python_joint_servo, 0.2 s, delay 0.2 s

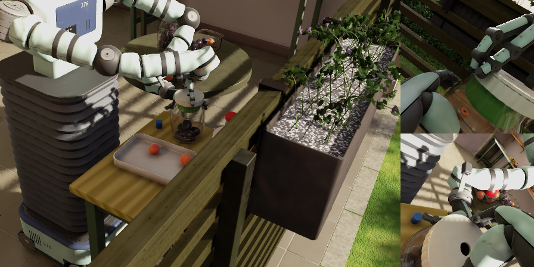R joints 82 0 -42 35 127 -118 -50, 484 99 169, 1 -3 -100, -73 69 -2, 81, tips 14 -18 100, 18 92 103, 3 90 105. L joints 63 48 -108 113 111 98 -2, 475 112 106, 66 -73 -17, -74 -67 0, 81, tips 12 31 89, 18 -110 90, 3 -111 91. Torso joints 270. Base. Camera 1127 -1040 939, -37 73 -58, 86 50 8
right.servo_j([1.440, -0.007, -0.734, 0.613, 2.216, -2.055, -0.874])
right.gripper.move(0.081)
right.move_thumb(0.014, -0.018, 0.100)
right.move_index(0.018, 0.092, 0.103)
right.move_middle(0.003, 0.090, 0.105)
left.servo_j([1.092, 0.840, -1.882, 1.973, 1.932, 1.709, -0.036])
left.gripper.move(0.081)
left.move_thumb(0.012, 0.031, 0.089)
left.move_index(0.018, -0.110, 0.090)
left.move_middle(0.003, -0.111, 0.091)
torso.move(0.270)
base.move(0.000, 0.000, 0.000)

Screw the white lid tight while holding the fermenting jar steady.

right.servo_j([1.429, -0.003, -0.730, 0.638, 2.223, -2.054, -0.860])
right.move_thumb(0.012, -0.002, 0.104)
right.move_index(0.016, 0.074, 0.108)
right.move_middle(0.004, 0.081, 0.106)
left.servo_j([1.091, 0.842, -1.882, 1.978, 1.929, 1.713, -0.040])
left.move_middle(0.003, -0.111, 0.090)
